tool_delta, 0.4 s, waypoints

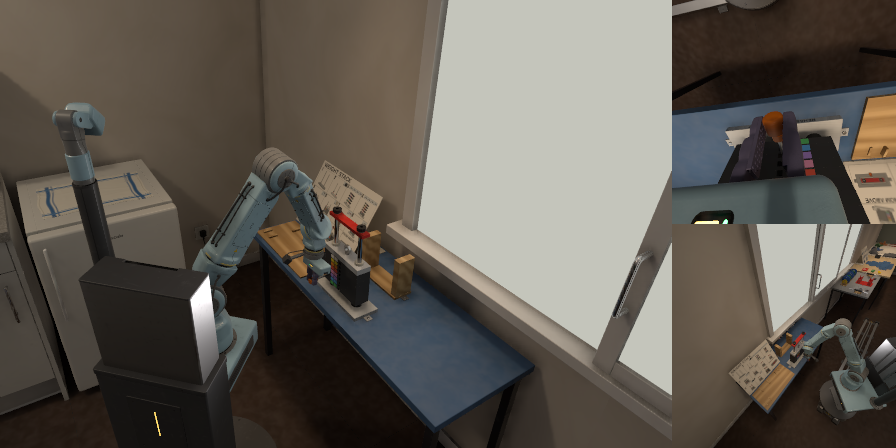R -55 989 1327, -9 99 -7, -60 1 80, 20. Base. Camera 1108, 2 50 86, 100 -3 0

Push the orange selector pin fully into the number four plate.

R484485501499500507492 B500500500
